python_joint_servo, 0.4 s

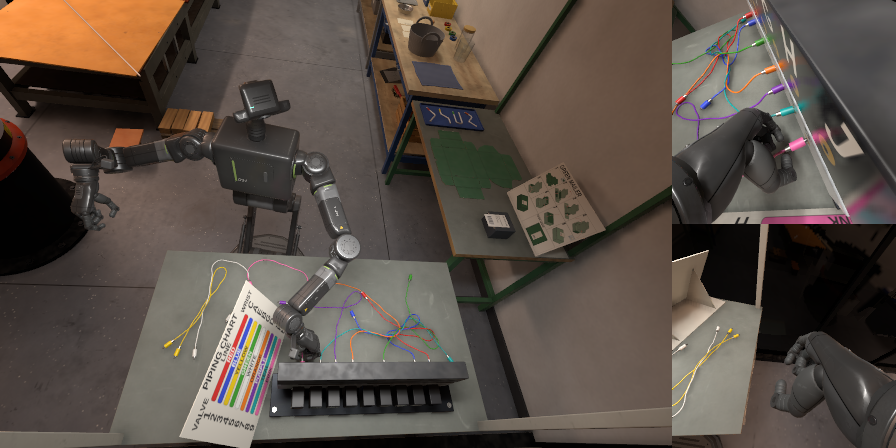R joints 23 67 21 122 82 -98 44, 371 -371 1163, 6 35 -93, 99 -17 0, 14, tips 18 26 106, 17 68 108, 6 44 74, -10 40 66, -22 40 59. L joints 71 32 -77 66 45 -91 143, 620 307 897, 38 -16 -91, 18 -95 24, 11, tips 17 -29 106, 18 -65 108, 6 -44 74, -10 -40 66, -21 -39 59. Torso joints 336. Base. Camera 846 277 2057, -58 5 -81, -12 98 15
right.servo_j([0.404, 1.170, 0.371, 2.125, 1.424, -1.716, 0.773])
right.gripper.move(0.014)
right.move_thumb(0.018, 0.026, 0.106)
right.move_index(0.017, 0.068, 0.108)
right.move_middle(0.006, 0.044, 0.074)
right.move_ring(-0.010, 0.040, 0.066)
right.move_little(-0.022, 0.040, 0.059)
left.servo_j([1.243, 0.564, -1.338, 1.154, 0.792, -1.580, 2.501])
left.gripper.move(0.011)
left.move_thumb(0.017, -0.029, 0.106)
left.move_index(0.018, -0.065, 0.108)
left.move_middle(0.006, -0.044, 0.074)
left.move_ring(-0.010, -0.040, 0.066)
left.move_little(-0.021, -0.039, 0.059)
torso.move(0.336)
base.move(0.000, 0.000, 0.000)

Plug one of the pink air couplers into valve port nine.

right.servo_j([0.403, 1.169, 0.372, 2.125, 1.424, -1.716, 0.773])
right.gripper.move(0.015)
right.move_thumb(0.017, 0.026, 0.107)
right.move_little(-0.021, 0.040, 0.059)
left.servo_j([1.250, 0.551, -1.372, 1.126, 0.806, -1.549, 2.509])
left.move_thumb(0.018, -0.028, 0.107)
left.move_little(-0.021, -0.038, 0.059)
